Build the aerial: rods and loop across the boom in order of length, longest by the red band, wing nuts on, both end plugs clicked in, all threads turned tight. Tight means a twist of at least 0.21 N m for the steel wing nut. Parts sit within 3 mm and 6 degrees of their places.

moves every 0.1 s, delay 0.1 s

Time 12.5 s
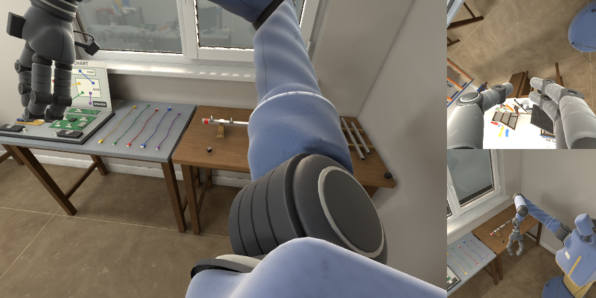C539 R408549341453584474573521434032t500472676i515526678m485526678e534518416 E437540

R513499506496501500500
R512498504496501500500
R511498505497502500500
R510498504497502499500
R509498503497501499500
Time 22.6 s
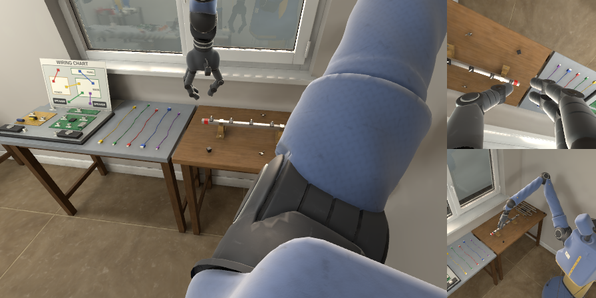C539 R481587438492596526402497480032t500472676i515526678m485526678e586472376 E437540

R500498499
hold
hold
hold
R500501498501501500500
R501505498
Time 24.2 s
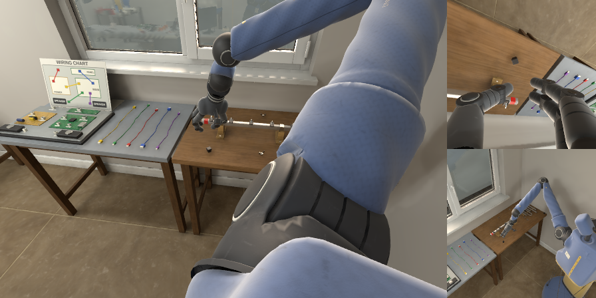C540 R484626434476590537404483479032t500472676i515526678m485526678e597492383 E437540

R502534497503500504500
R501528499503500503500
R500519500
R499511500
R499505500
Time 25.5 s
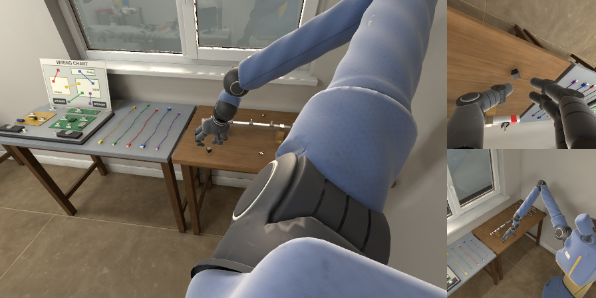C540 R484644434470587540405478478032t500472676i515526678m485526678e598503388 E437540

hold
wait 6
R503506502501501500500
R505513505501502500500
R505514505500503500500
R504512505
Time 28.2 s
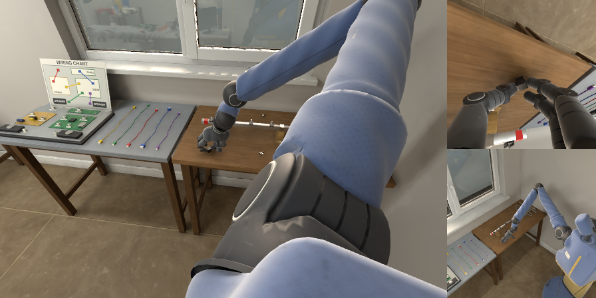C540 R484656439472587541404478481014t500480677i515518679m485515678e595512394 E437540

Rm500495500
Rt500501500m500499500
Rt500511496i500492497m500493496
Rt500521491i500484494m500486493
Rt500527487i500478491m500481490
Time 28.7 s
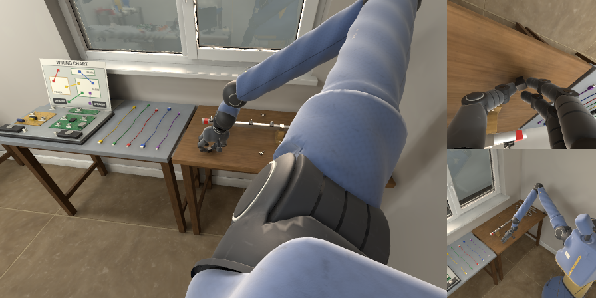C540 R484656439472587541404478481010t500481676i515518678m485508677e595512394 E437540

Rt500523489i500476490m500487493
Rt500522489i500472488m500492496
Ri500471487m500495498
Rt500521490i500472488m500492497
hold
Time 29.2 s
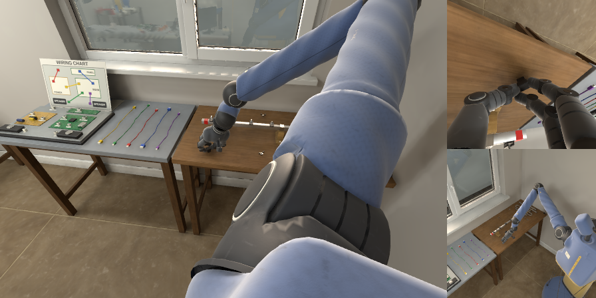C540 R484656439472587541404478481000t500486674i515519678m485497672e595512394 E437540

R500496499
R500494499
R499491499500499500500
R497489498499496501500
R494488499498492502500
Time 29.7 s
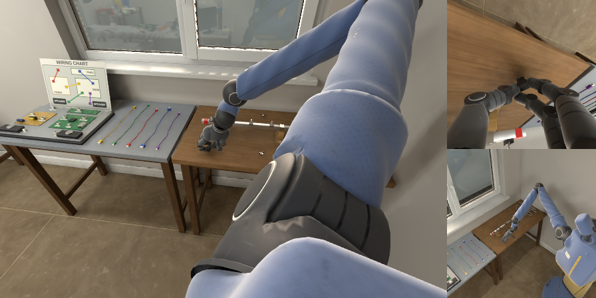C540 R484654439472587541404478480000t500486675i515519678m485496672e595511393 E437540

R491489500497488502500
R488493501496485503500
R486498502496483504500
R486502502497484504500
R488505501497486503500i500471487
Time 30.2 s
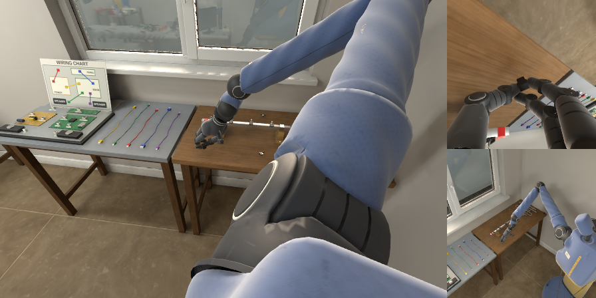C539 R478651439460587528412472461000t500486675i515519678m485496672e597509391 E437540

R492505500498491502500
R495504500499495502500
R498502499
R500501499
hold
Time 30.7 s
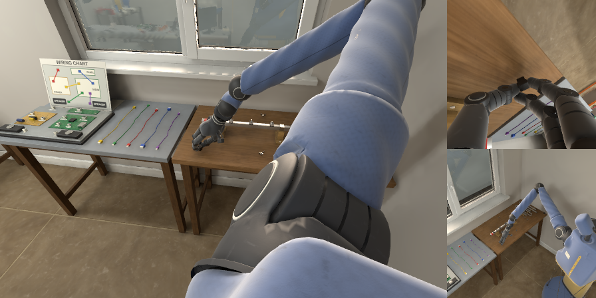C540 R474654439453586519420468449000t500486675i515519678m485496672e596512393 E437540

R500499499
hold
hold
R500499499500499500500
R500500498
R500502498
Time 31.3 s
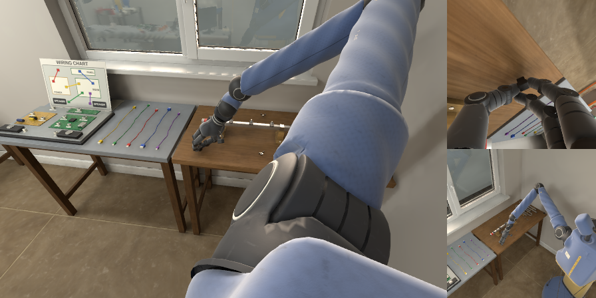C540 R474655439453586518421468448000t500486675i515519678m485496672e596513393 E437540

R500503499
R500502499t500520491i500470486
R501501499
R501501499
R500501499
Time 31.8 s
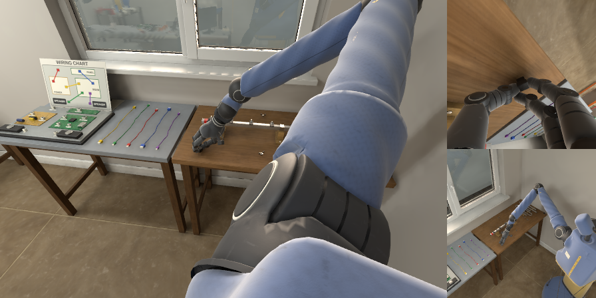C540 R474657439453586518421468448000t500485675i515519678m485496672e596514394 E437540

R500498499
R500498498
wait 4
Rt500518492i500474488
Rt500508497i500489496m500497498
Rt500499500i500501500m500501500
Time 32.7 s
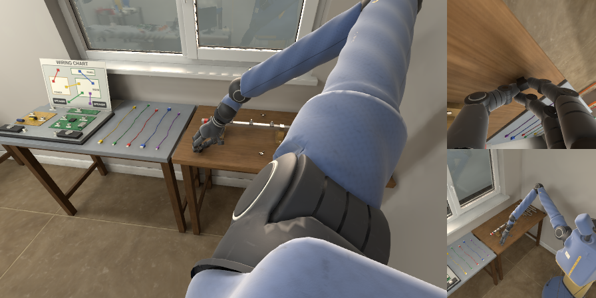C540 R473657439453586518421468448000t500485675i515519678m485496672e596514394 E437540

Rt500498500i500502500m500502500
Rt500497500i500502500m500503500
R500499499t500496500i500502499m500504500
Rt500487501i500509499m500521503
R500499499500499499500t500484502i500509499m500525505
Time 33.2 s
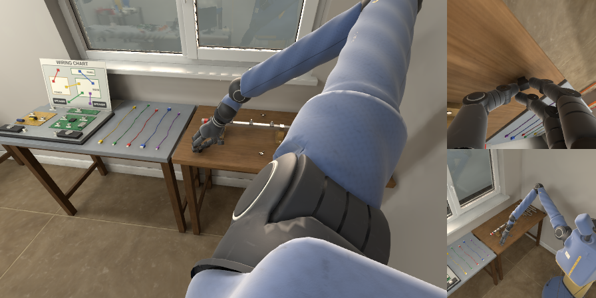C540 R473656439453586518421468448005t500483675i515523679m485499672e596514394 E437540

Rt500483502i500504500m500522504
R501500499500500500500t500484503i500498500m500512503
Rt500485503
Rt500485503m500503501
Rt500485503
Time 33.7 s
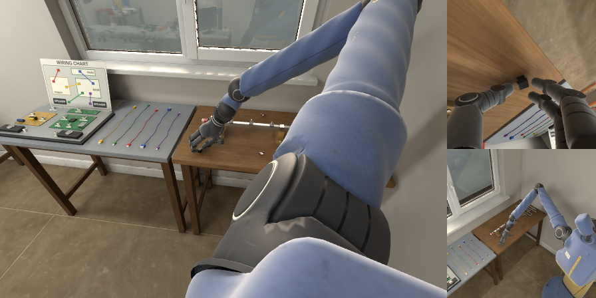C539 R473656439453586518421468448032t500472674i515527678m485525678e596514394 E437540

Rt500485504
hold
Rt500485504
R502501500t500485504
R503498500t500490504i500498500m500498500
R506492501501500498500t500500502i500496500m500497500
R509485503502500496500t500504500
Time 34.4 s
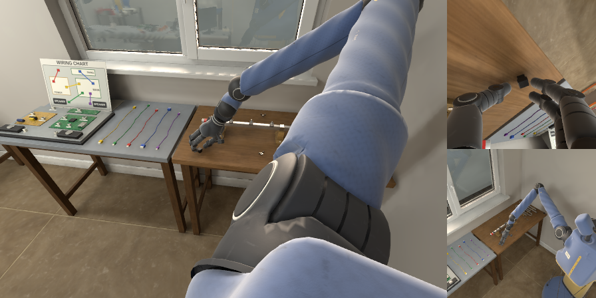C539 R474655439454587518421469448036t500467677i515526678m485525678e596513393 E437540

R513474506504501493500t500508499
R517465510506501490500t500504499
R522461515508501486500t500509497i500494498m500493498
R527461521510501483500t500502499i500499500m500499500
R531465527511500482500t500507498i500496499m500495499
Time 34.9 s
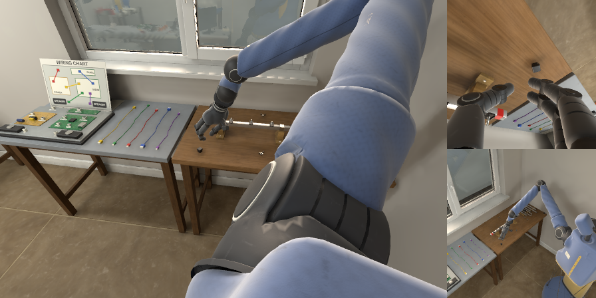C540 R482642445467591527417485447025t500474676i515522677m485522678e596503389 E437540

R534469531510499482500t500499501i500503501m500503501
R537476534508499484500
R540482537507498487500
R542488538505497490500
R544492539504496491500
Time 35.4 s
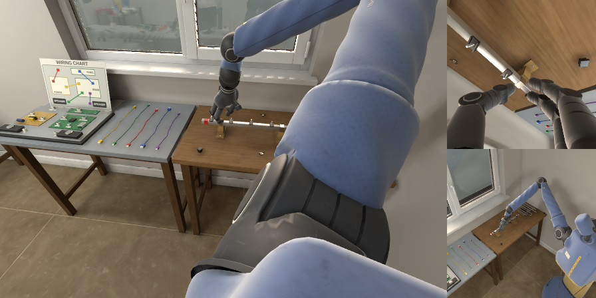C540 R501628462492591541419518445024t500476676i515523678m485522678e592491386 E437540

R544496539503496493500
R545498539503496494500e499497499
R545500539502496494500e498499501
R544502539501495494500e497505505
R542507539500495495500e497511509
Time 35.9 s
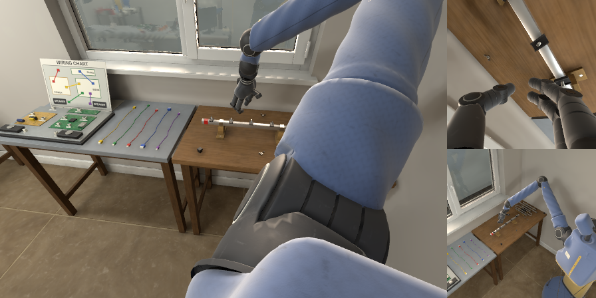C540 R527627487501590545427531439024t500476676i515523678m485523678e591487383 E437540

R542511538498496496500
R539517535495496496500
R536522533493496497500
R531525529492496498500
R527525525492497499500
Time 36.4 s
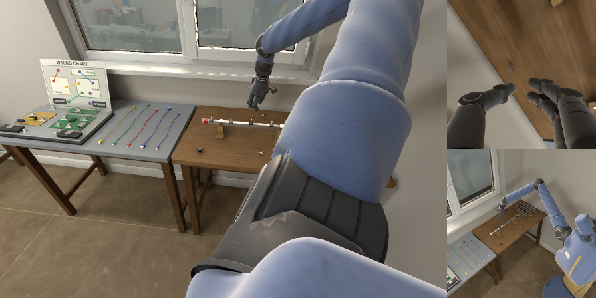C540 R548637506503593536435529430024t500476676i515523678m485523678e588494390 E437540

R521523520494498499500
R515520514496499499500
R510515509497499499500
R505511505
R502505502
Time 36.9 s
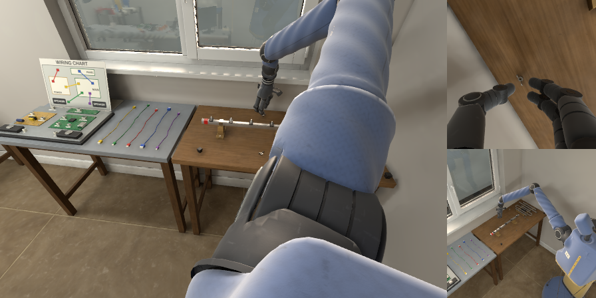C540 R557648515503597526438522425024t500476676i515523678m485523678e583508398 E437540

R501502500
R501500499
hold
hold
hold
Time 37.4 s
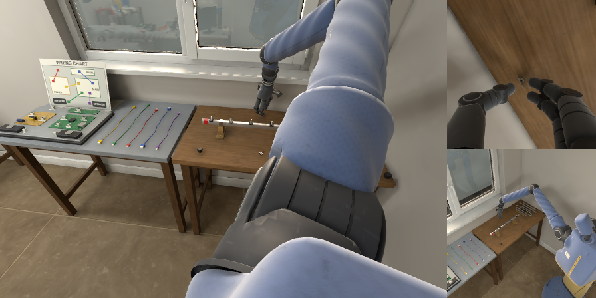C540 R558650516503596526438523425024t500476676i515523678m485523678e583510399 E437540

hold
hold
R501497499
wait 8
R501503499500499500500
R502508499
R503511500
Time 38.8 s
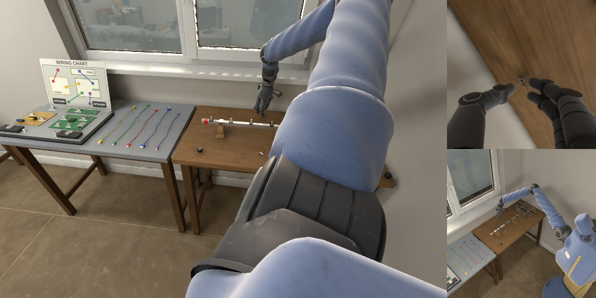C540 R558650516503596526438523425024t500476676i515523678m485523678e583510400 E437540

R502511502
R501509502
R500506500t500503500i500496500m500496500
R500503500t500504501m500495500
R501503500m500495500
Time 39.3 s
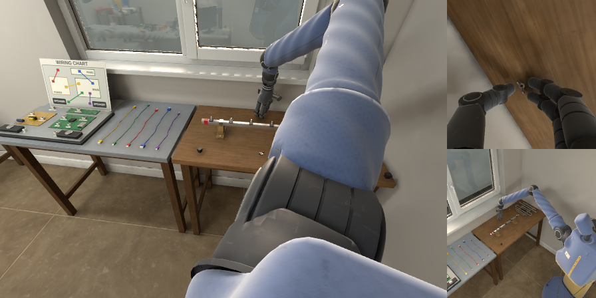C540 R558656517503597526439522424023t500476676i515522677m485522678e582515401 E437540

R501503500t500505500i500498501m500496500
Rt500506500i500498502m500495500
Rt500506500m500495500
Rt500505500i500499502m500495500
Rt500506500i500498502m500495500
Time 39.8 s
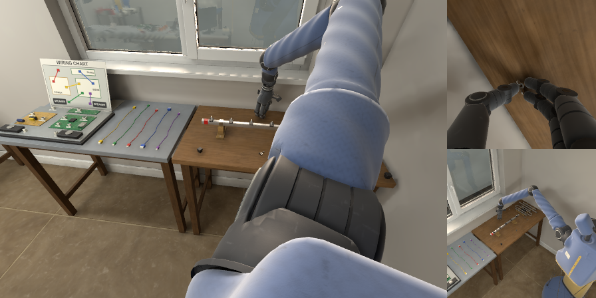C540 R558657517503597526438522424007t500485677i515514677m485514678e582516402 E437540

Rt500506500m500495500
Ri500498502m500495500
Rt500499499i500498501m500500499
Rt500502499i500502501m500498499
R501501499500500500500t500507497i500500499m500495498
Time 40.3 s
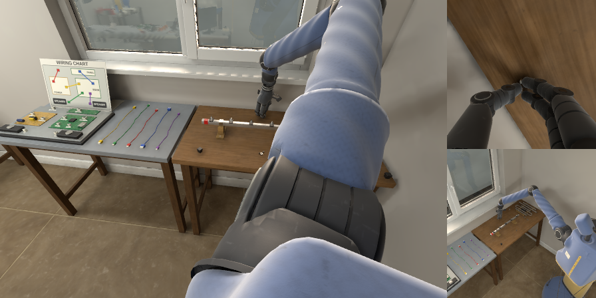C540 R558657517503597526439522424000t500489677i515510677m485511679e582516402 E437540

Rt500512496i500498499m500492497
Rt500513494i500494498m500489496
Rt500512495
Ri500493498
hold
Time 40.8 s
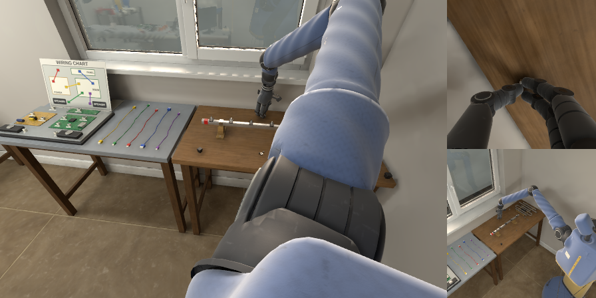C540 R558657517503597525439522424000t500492676i515510677m485510678e582516402 E437540

Rm500488495
hold
R501498498
R502496497500499500500
R505491495500497499500
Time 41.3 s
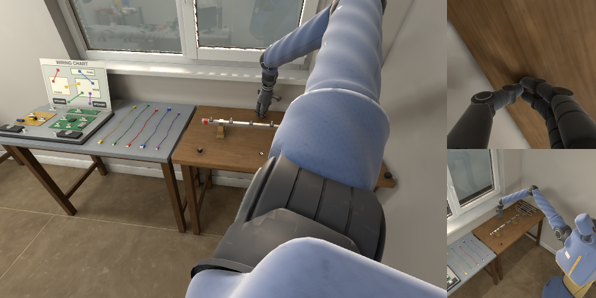C540 R559657517503597525439522424000t500492676i515509677m485510679e582516402 E437540

R509486492500494499500t500506497i500497498m500491496
R515482487500490499500
R523483483499485499500
R531486480499479498500t500507497i500496499
R537492478499476497500
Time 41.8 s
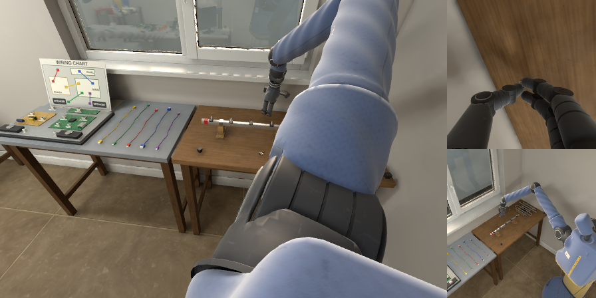C540 R567650511501597525455523414000t500492676i515509676m485510679e584506397 E437540

R540498478499475497500t500508497m500489496
R541503481499475498500t500509496i500495498m500488495
R539506487499479498500t500510496
R535508493500485499500
R528508500500490499500i500494497
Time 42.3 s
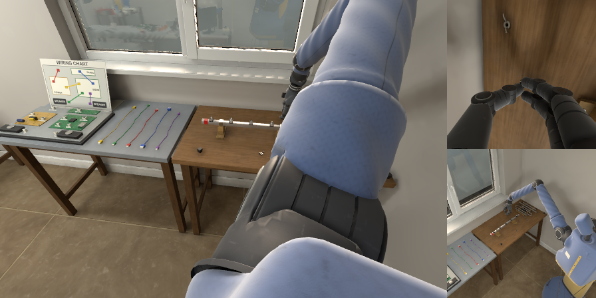C540 R585651503496597523493522403000t500492676i515509677m485510679e587497392 E437540

R521507503500494499500t500508497i500496498m500489496
R515504504t500506497i500497498m500491496
R509502503
R506499502
R503499501i500497499
